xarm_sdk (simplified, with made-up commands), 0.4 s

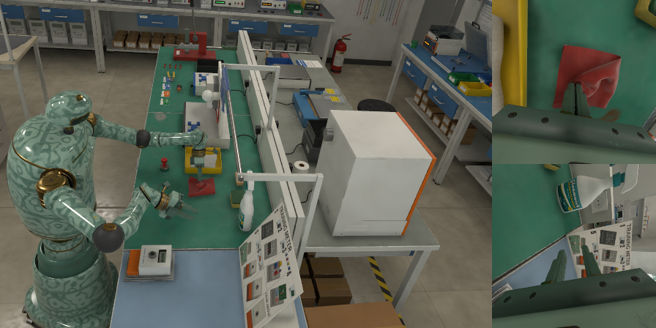R 578 -198 969, 87 0 -50, 50 -2 87, 30. L 624 212 829, 6 -33 -94, -3 -94 33, 2. Base. Camera 538 -1417 2107, 15 80 -58, 99 -12 9
right.set_servo_cartesian([578.4, -198.0, 969.4, 119.8, -0.9, 89.6])
right.set_gripper_position(233)
left.set_servo_cartesian([624.2, 211.9, 828.6, 160.5, -3.7, -0.6])
left.set_gripper_position(14)
base.move(0.0, 0.0, 0.0)

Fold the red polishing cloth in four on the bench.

right.set_servo_cartesian([578.4, -198.2, 969.3, 119.8, -0.9, 89.6])
left.set_servo_cartesian([624.1, 222.5, 831.3, 160.2, -3.4, -0.6])
left.set_gripper_position(174)
base.move(-0.1, -0.1, 0.0)
